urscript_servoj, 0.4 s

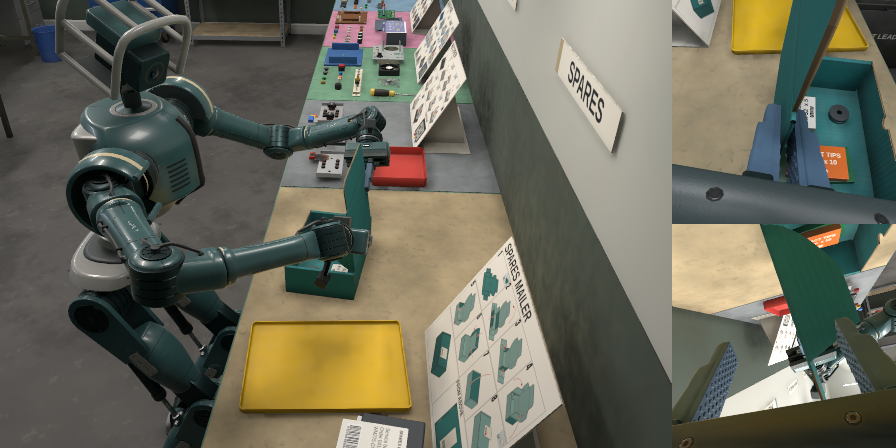R joints 96 58 -99 92 -34 53 -69, 513 -158 210, 11 85 -52, -99 14 1, 78. L joints 52 29 -29 77 -76 88 -71, 534 108 187, -6 -88 -46, -98 14 -14, 7. Torso joints 351. Base. Camera 576 -1247 944, -7 84 -54, 100 8 0
servoj([1.6743, 1.0181, -1.7366, 1.6120, -0.5852, 0.9233, -1.2121]) # right
rq_move(75) # right
servoj([0.9154, 0.5146, -0.5123, 1.3432, -1.3241, 1.5410, -1.2313]) # left
rq_move(238) # left
set_torso([0.351])
set_base([0.000, 0.000, 0.0000])

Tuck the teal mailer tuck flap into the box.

servoj([1.9884, 0.7502, -1.8594, 1.6184, -0.8531, 1.0445, -0.7215]) # right
rq_move(58) # right
servoj([0.5692, 0.6339, -0.3451, 1.7424, -1.3901, 1.2885, -1.5514]) # left
rq_move(254) # left
set_torso([0.350])
set_base([0.000, 0.000, 0.0001])
